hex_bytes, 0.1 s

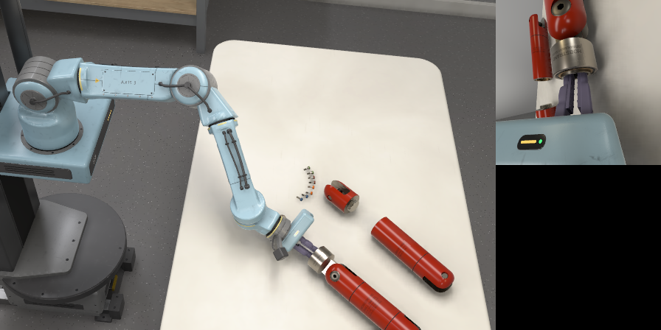R 238 1288 884, 84 42 -36, -55 71 -44, 7. Base. Camera 1317, 5 74 67, 100 -6 0

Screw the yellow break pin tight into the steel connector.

80A7FB7FC6E680F655E29800800800
